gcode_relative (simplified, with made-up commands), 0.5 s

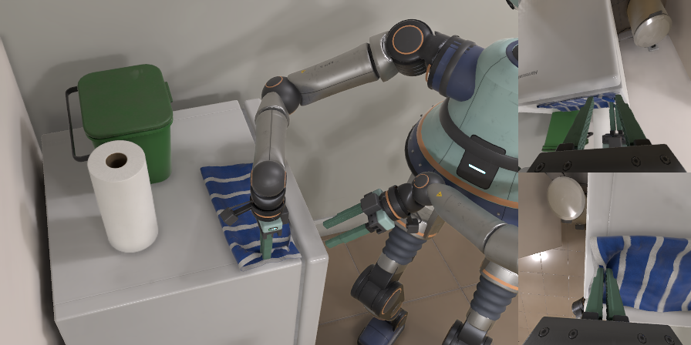R 469 -276 18, 2 1 -100, -56 -83 -1, 4. L 359 -188 45, 52 -60 -62, 76 66 0, 40. Camera 1081 198 1113, -53 -42 -74, -64 77 1

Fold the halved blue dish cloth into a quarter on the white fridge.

T1 G91 G1 X-3.8 Y-4.1 Z0.0 A-0.4 B0.2 C0.0 S0.0
